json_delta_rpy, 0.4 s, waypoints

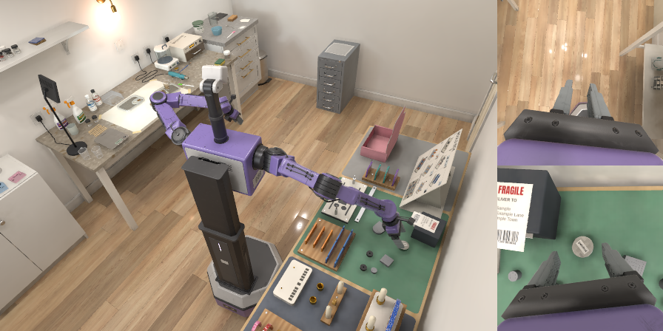R 120 -837 61, 4 -48 -88, -100 -8 0, 79. L 459 158 263, 49 -11 -87, -22 -97 0, 30. Base. Camera -905 -727 1461, 61 38 -70, 43 -89 -11

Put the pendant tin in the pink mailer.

{"right": {"position": {"x": -2.4, "y": -20.0, "z": -40.6}}, "left": {"position": {"x": -0.2, "y": 0.5, "z": 0.1}}}
